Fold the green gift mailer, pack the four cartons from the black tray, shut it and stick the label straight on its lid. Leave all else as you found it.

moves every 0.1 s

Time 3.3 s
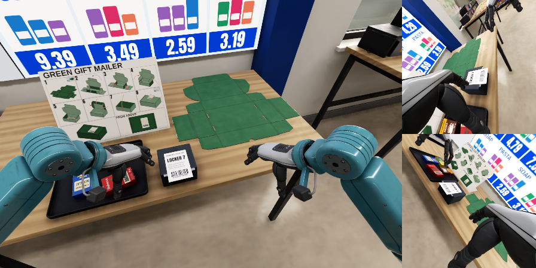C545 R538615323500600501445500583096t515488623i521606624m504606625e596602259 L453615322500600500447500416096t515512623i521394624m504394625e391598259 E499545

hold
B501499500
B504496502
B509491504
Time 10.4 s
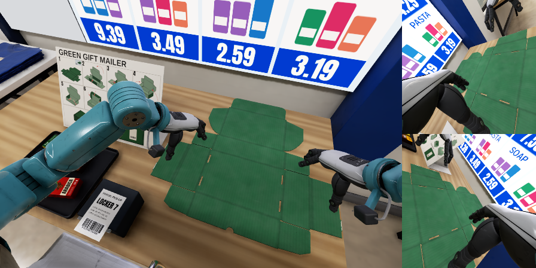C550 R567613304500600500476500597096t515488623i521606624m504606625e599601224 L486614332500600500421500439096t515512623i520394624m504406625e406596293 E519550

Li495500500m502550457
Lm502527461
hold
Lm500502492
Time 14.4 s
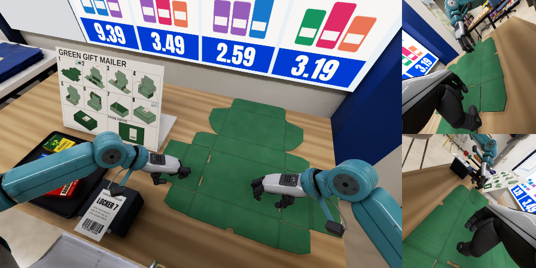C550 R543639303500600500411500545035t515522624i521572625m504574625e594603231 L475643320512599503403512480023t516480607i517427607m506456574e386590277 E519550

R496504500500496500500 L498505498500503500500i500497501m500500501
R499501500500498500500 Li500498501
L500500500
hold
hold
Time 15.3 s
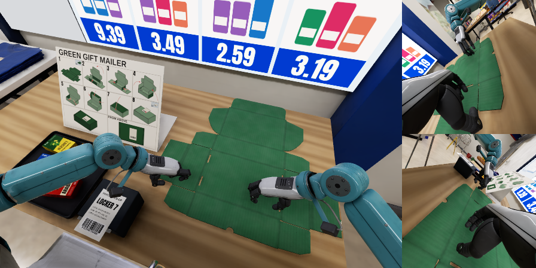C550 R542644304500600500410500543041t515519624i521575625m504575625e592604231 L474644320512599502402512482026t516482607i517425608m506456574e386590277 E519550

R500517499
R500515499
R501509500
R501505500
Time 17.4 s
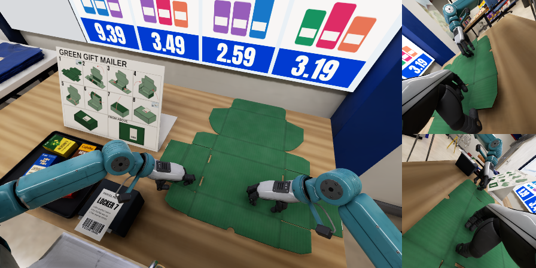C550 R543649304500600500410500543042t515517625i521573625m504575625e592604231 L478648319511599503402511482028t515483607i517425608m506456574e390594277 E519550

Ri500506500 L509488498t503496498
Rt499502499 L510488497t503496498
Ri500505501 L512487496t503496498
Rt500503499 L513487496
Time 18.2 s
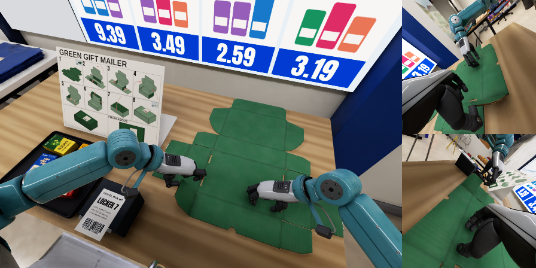C550 R543649304500600501410499543036t515522624i521573625m504574625e592605231 L487636316511599502402512482023t518479605i517425608m506456574e394596281 E519550

Rt501507499i500495499m500498500 L529496490
Rt500498501i500498500m500500501 L529501489t501501501e526519497
Rt499495502i500500501m500502501 L529511490t500503502
Rt499493502i500501501 L527521490
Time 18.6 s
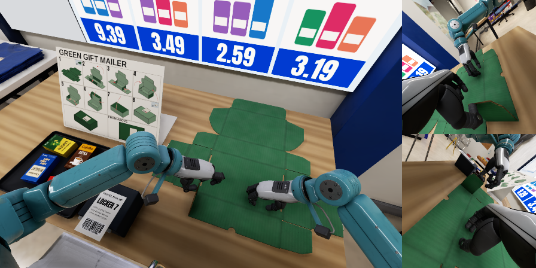C550 R542649304499600501410498543027t516529623i521572625m504572625e591605230 L499635311511599502402511482022t519478605i517425608m506456574e405603281 E519550

Rt499492501 L526525491t498504502
Ri501502500 L523524492t498502501
Rt499492501m500501500 L518523494t498502501
Rm500501500 L512521496t498501501
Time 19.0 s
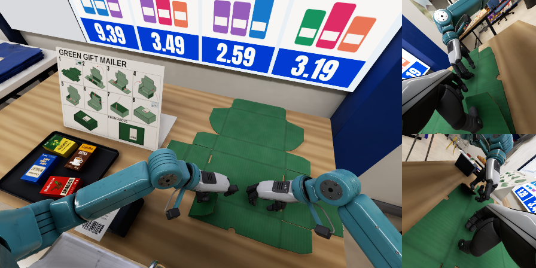C550 R542649304499600501410499543031t516527623i521572625m504574625e591605230 L509646308511599502402512482026t517482607i517425608m506456574e414609277 E519550

L506512498
Ri500502501 L500501500t499500500
Rt499493502 L492484504
R502506498 L484471507
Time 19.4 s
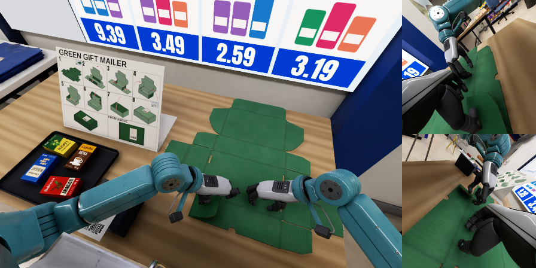C550 R542649304499600501410499543032t516526623i521572625m504574625e591605230 L509646308512599502402512482027t515482607i517425608m506456574e414609277 E519550

R502499499t499493501 L475469509
R503492502 L467474512t501500500
R503489514500501500500 L463478513t501499500
R503491527500502500500t500498500i500501500m500501500 L464482516
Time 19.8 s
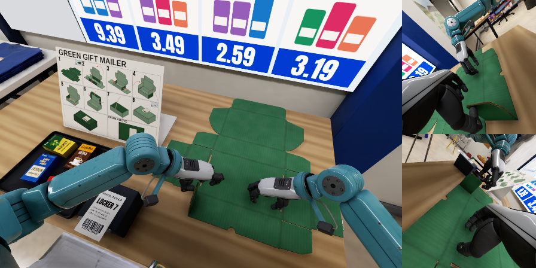C550 R543646306500600500410500543039t515520624i521574626m504574625e592604233 L495634312512599502402512482026t516482607i517425608m506456574e401601281 E519550

R503496534500502500500 L478489531502500500500
R504498536500502500500 L494496546505500500500
R505499537500502500500 L502501553506499500500
R505500537500503500500 L504503554506499500500
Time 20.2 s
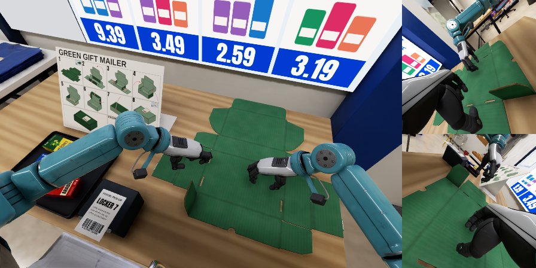C550 R545645322500600499411500546041t515519624i521575626m504575625e587600245 L490631330512599508402513482026t516481607i517425608m506456574e400596288 E519550

R505500536 L504508553507500501500
R505501533501502500500 L503513552507500501500
R503505524 L503517550506499500500
R502510515501501499500 L503519549506499500500
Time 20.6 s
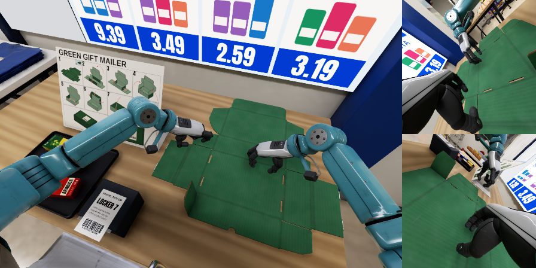C550 R547646335499600500413500548041t515519624i521575626m504575625e582596257 L492636353511598517402514483026t516481607i517425608m506456574e409596296 E519550

R501512507 L502520546506500501500
R500512502 L502519541506500501500
R500508499 L502512527
L501506513502499500500
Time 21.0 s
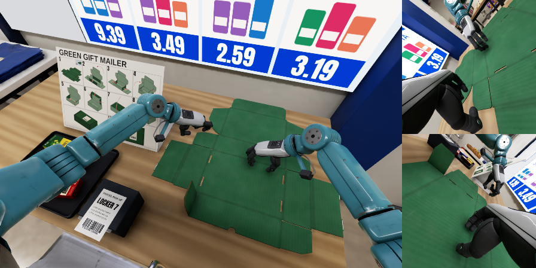C550 R547649338500600501413500549041t515518624i521574625m504575625e580595259 L493643370510597524402514484026t516481607i517425608m506456574e420595302 E519550

hold
Ri500502500
hold
L500501501
hold
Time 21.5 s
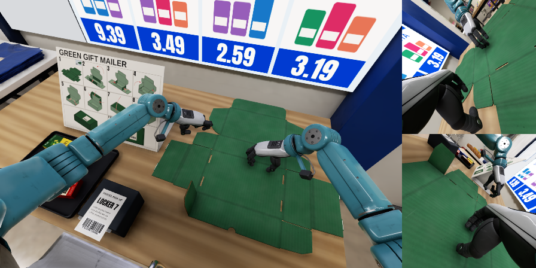C550 R547649338500600501413500549041t515518624i521574625m504575625e580595259 L492644371510596525402515483026t516481607i517425608m506456574e420595302 E519550

Ri500502501
Rt500501501 L501502500
R501507499i500503501 L503513499
R501508499 L504524498
L503523499
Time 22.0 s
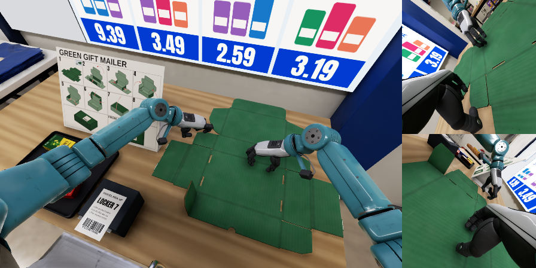C550 R547649338500600501413500549041t516519625i521574626m504575625e580595259 L493649371510596524402515483026t516481607i517425608m506456574e422597302 E519550

Ri500503500 L503516500
L504508500
L506503498
Ri500503500 L506501498
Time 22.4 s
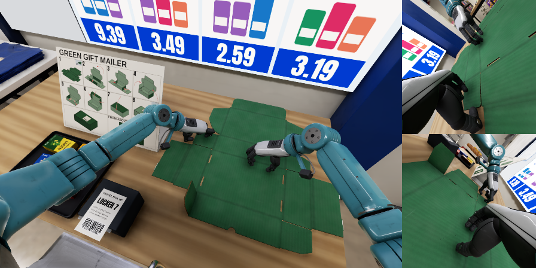C550 R547649338501600500413500549041t516519625i521575625m504575625e580595259 L495653371510596525402515483026t516482607i517425608m506456574e424598301 E519550

L506500499
Rt498500499 L506497499t501499499
L505493499
L505490499
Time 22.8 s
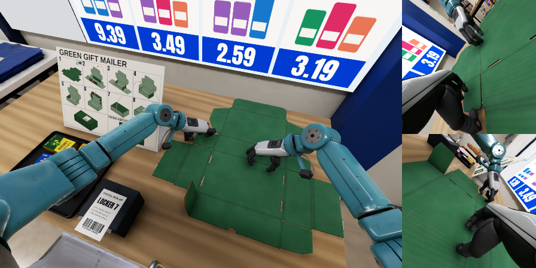C550 R547649338501600500413500549042t516517624i521575625m504575625e580595259 L496651370510596525402514484028t514483607i517425608m506456574e424597301 E519550

Rt498502500 L506489499t503497499
L507489498t503497498
L508489498
Ri500503501 L509488497t504497498
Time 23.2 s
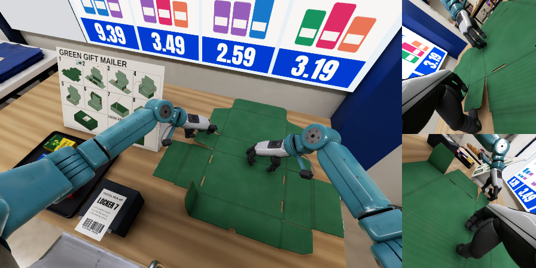C550 R547649338501600501413500549043t515517624i521575625m504575625e580595259 L497647370510596525402514484027t514483607i517425608m506456574e424597302 E519550

Rt499503500 L510488497t504497498
L512488496t505497498
Rt499504500 L514489495
Rt500504500i500504501 L516488494t505498499
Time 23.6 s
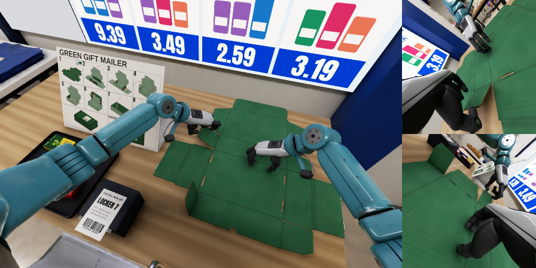C550 R547649338500600501413500549042t514517624i521574625m504575625e580595259 L500641369510596525402514484025t515481606i517425608m506456574e424596303 E519550

L520488493
Rt500504500 L524490491
Rt500505500 L527493490t505500500
R500508498499500500500 L529498489t505501501
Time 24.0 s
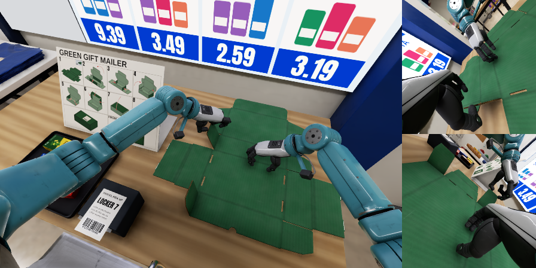C550 R547649338500600501413500549042t514518625i521575626m504575625e580595259 L509634366510596525402515484023t517478605i517425608m506456574e428595305 E519550

L529503489t504503501
Rt501504499i500504500 L528513489t503504502
L527523489t502505502
L524530491t500506502
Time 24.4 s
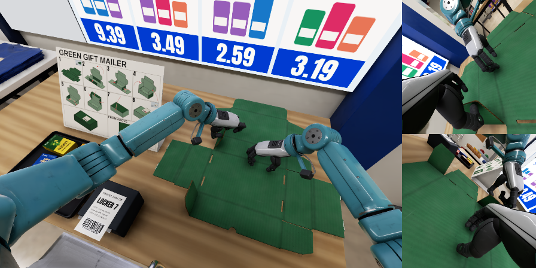C550 R547649338500600501413500549042t514518624i521576625m504575625e580595259 L520638362510597524402514484025t520481606i517425608m506456574e436597304 E519550

Rt501504500 L523524493t498503501
L517524494t498501501
L512522496t498500501
Rt502503500 L506513499t498500500
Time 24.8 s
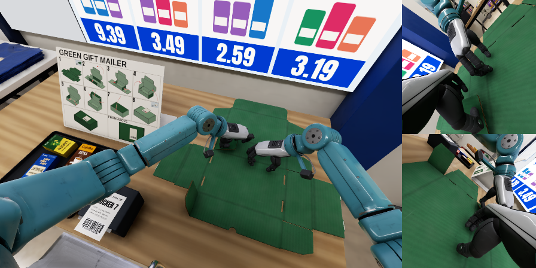C550 R547649338500600500413500549041t514519624i521576625m504575625e580595259 L528648359510596524402515483028t518483607i517425608m506456574e444599302 E519550

Ri500503501 L500501501
L492484504t499499499
R499507498 L484471507
R499502498 L474469510
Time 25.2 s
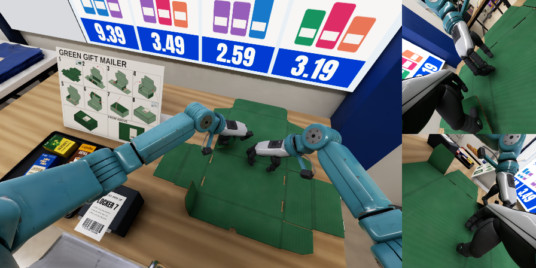C550 R547649338500600501413500549041t515519624i521575626m504575625e580595259 L525642360510596525402515483027t516482606i517425608m506456574e440598303 E519550

R498495497 L467474512
R492491493t501500500i501503500 L462478513
R486490490500501500500t499498500i500499499 L461481512
R480494486t499497500i500497499 L459489501497501500500
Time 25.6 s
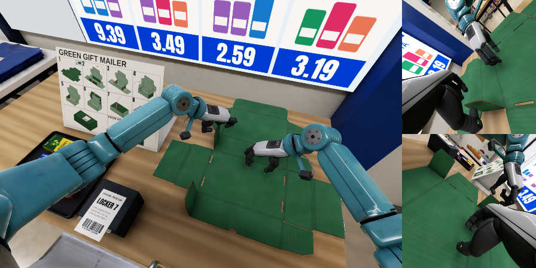C550 R544646335500600500413500549040t516521624i521578626m504575625e581596256 L510632365510596525402515483026t516482606i517425608m506456574e428595305 E519550

R476497484500501500500 L457496489495502500500
R475500483500501500500 L457501484494503500500
R475500484500501500500 L458505483493504500500
R477502485 L459509484493504500500
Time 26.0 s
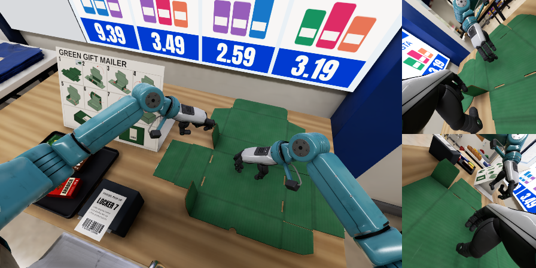C550 R533645328500600500414500551041t515519624i521575625m504575625e579601251 L491631359511598516402514486026t516482606i517425608m506456574e412593300 E519550

R481504487500501501500 L459514484493503500500e472499483
R488507492 L460518484494503500500
R494510497 L462521485494503500500
R498511499 L464521487494503500500
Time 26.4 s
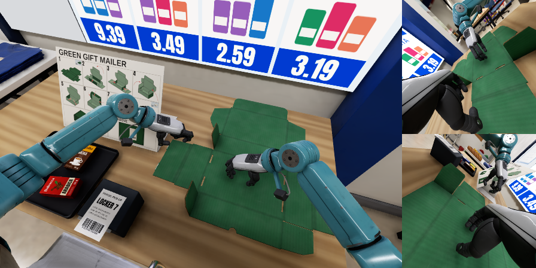C550 R528648324500600500414500552041t515519624i521575625m504575625e577603249 L474638351512599507401513490026t516482606i517425608m506456574e400592293 E519550

R500510499 L467519488495502500500
R501507500 L479512491497501501500
L490506496498501501500
hold
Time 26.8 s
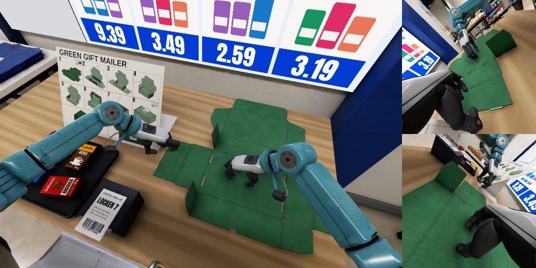C550 R527649325500600500414500552042t516518624i521575625m504575625e577604249 L464644348512599502401512492026t516482606i517425608m506456574e396591290 E519550

hold
hold
R501507499500500500500t499501501 L503513501
R501508499 L505525501
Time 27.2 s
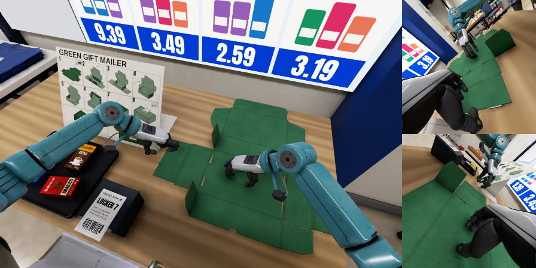C550 R527649325500600500414500552042t516518624i521575625m504575625e577604249 L464646348512599501401512492026t516482606i517425608m506456574e396592290 E519550

Rt499502501i500500501 L505524501
L503516501
L504508500
L506503498
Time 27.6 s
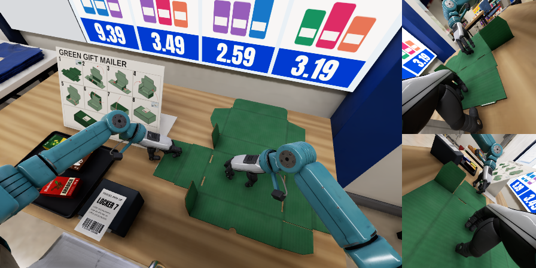C550 R527649325500600500414500552042t516517625i521575626m504575625e577603249 L466653348512599501401512492026t516482606i517425608m506456574e400595289 E519550

Rt498503499i500501499 L506500498
L505499499t501499500
L505497499
L505493499
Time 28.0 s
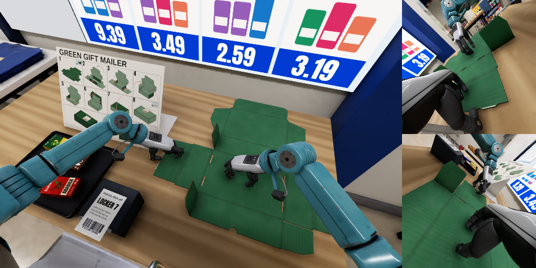C550 R527649325500600500414500552043t515517624i521575625m504575625e577603249 L467653347512599501401512492028t516483607i517425608m506456574e400595289 E519550

R502508499t498504500 L505490498
L506490498t502497499
Ri500501501 L507490498t502496498
Rt499505500 L508489498
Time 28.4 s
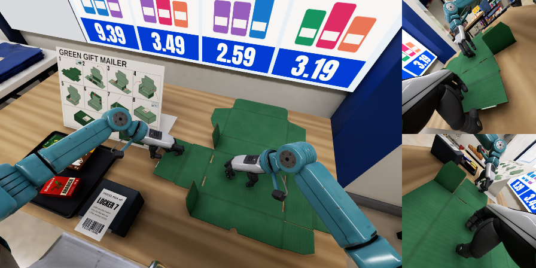C550 R527649325501600500414500552043t515517624i521575625m504575625e577603249 L468649347511599501401512492028t515484608i517425608m506456574e399594290 E519550

Ri500501501 L509489498
Rt499506499 L510489497t502496498
L511489496t502496498
Rt500506499 L513488496t502496498
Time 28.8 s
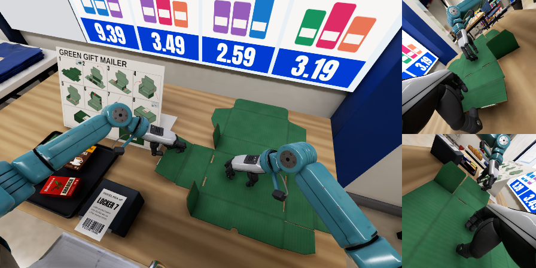C550 R528649325500600501414500552041t514518624i521573625m504575625e577603249 L471643346511599502401512492027t516482607i517425608m506456574e398593290 E519550

L516488495t502496498
Rt501505500i501504501 L519488493
L523489492
L526492491
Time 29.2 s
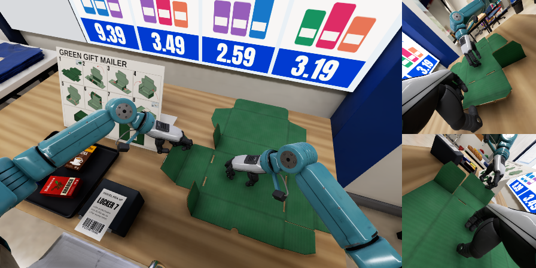C550 R528649325500600501414499552040t514519624i521574626m504575625e577604249 L477637344511599502401512492024t517479605i517425608m506456574e400593292 E519550

Rt501505500 L528496490t501500500
Ri500504500 L528501490
Rt501504500 L528511490t500502501
Ri500504500 L525518491
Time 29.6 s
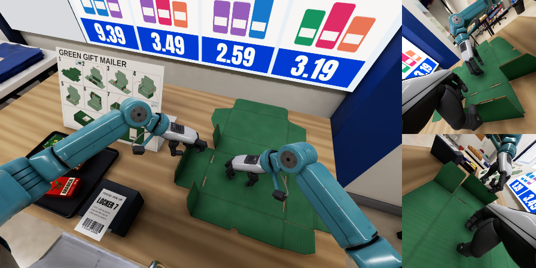C550 R528649325500600501414500552040t514520624i521575625m504575625e577604249 L488636340512599501401512492022t518477604i517425608m506456574e405596294 E519550

Rt502503499 L514516495t500504502
Ri500504500 L506506499500500499500t500503502
Rt502503500 Lt499502501
L500501500
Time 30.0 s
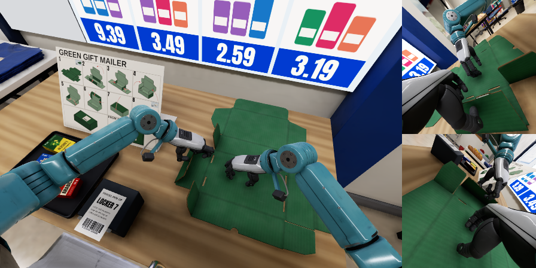C550 R528649325500600501414500551041t514519624i521575625m504575625e577603249 L492640338512599501401512492026t517482607i517425608m506456574e408598293 E519550

L501502500t499500500i500503500
L507511499i500505500
Ri500502501 L513519497500501500500i501505500
Rt503503500 L511518497500503500500i501505500
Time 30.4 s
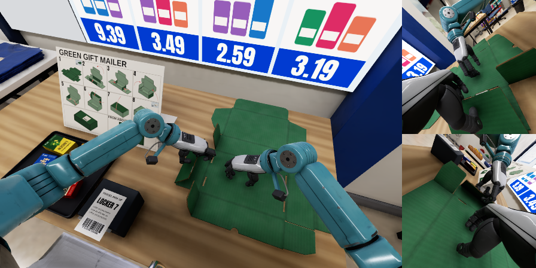C550 R528649325500600500414500552041t514519624i521576625m504575625e577603249 L495644338512599501401512493024t516482606i517429608m506456574e411599293 E519550

L504510498500505500500i501505500
Ri500502500 L494497501500508500500i500505500
L486487503500509500500i500505500
Rt503503500i500501500 L479485506500509500500i500505500
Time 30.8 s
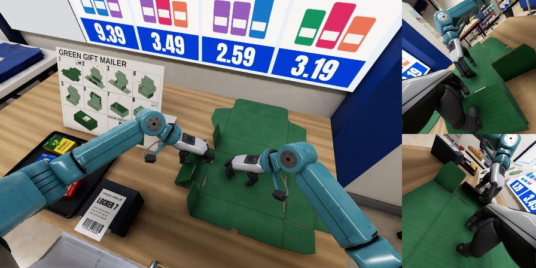C550 R528649325500600501414500551041t515519624i521576625m504575625e577603249 L493643337512599500401512503021t516482607i517435608m506457574e410598294 E519550

L476488507500509500500i501505500
L476493507500509500500i501505500
L479498506499509500500i501505500
Ri500500501 L484500504499509500500i500505500
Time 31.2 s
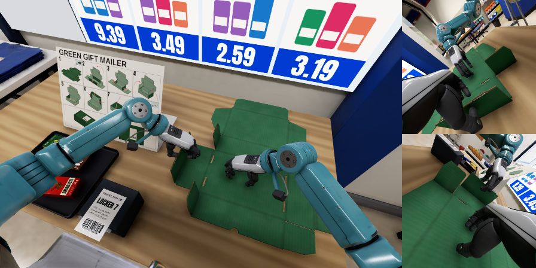C550 R528649325500600501414500551041t515519624i521576625m504575625e577603249 L483639340512599498402512517018t516482607i519441608m506457574e406594296 E519550

Rt503502501 L489501503500507500500i500505500
L493502503500504500500i500505500
L496502502i501505500
L497501501t500497499i500502498
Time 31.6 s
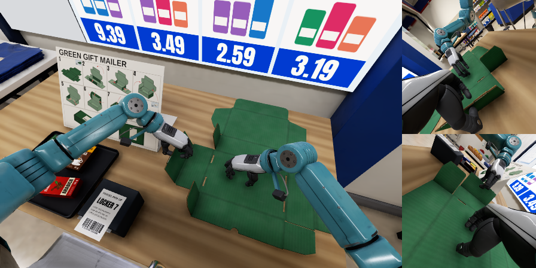C550 R527649325500600501414500551041t515518625i521575626m504575625e577603249 L480640341512599497404513523015t516482607i519447608m506457574e406593297 E519550

Rt504503500i500501500 L498501501t500497500i500502499
Rt504502499 Lt501495500
Lt501495500
Ri499501499 Lt501495500i500501500
